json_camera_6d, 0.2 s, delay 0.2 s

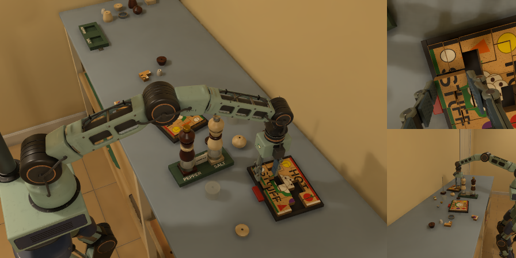R 248 148 1357, 0 70 72, 94 -24 23, 51. Base. Camera 1135, 0 -70 -72
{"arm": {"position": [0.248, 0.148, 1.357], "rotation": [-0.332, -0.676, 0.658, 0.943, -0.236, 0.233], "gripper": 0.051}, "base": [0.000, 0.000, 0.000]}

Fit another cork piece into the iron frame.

{"arm": {"position": [0.249, 0.150, 1.360], "rotation": [-0.329, -0.678, 0.658, 0.944, -0.231, 0.234], "gripper": 0.046}, "base": [0.000, 0.000, 0.000]}
